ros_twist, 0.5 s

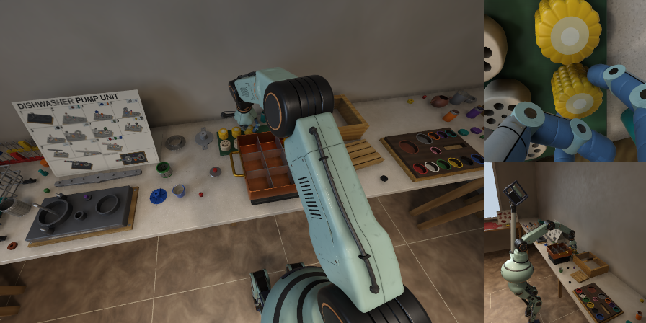R 655 65 46, 15 -13 -98, 76 -62 20, 44, tips 0 29 102, 27 15 151, -28 15 151. Base. Head -10 55. Camera 44 198 674, 57 -10 -82, -17 -98 0

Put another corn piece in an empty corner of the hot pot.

twist: {linear: {x: -0.022, y: 0.005, z: 0.164}, angular: {x: 0.00, y: 0.01, z: -0.15}}
gripper: {position: 0.029}
thumb: {thumb_x: 0.000, thumb_y: 0.000, thumb_z: 0.000}
index: {index_x: 0.000, index_y: 0.000, index_z: 0.000}
middle: {middle_x: 0.000, middle_y: 0.000, middle_z: 0.000}
cmd_vel: {linear: {x: 0.000, y: 0.000}, angular: {z: 0.000}}
head: {pan: 0.00, tilt: 0.00}
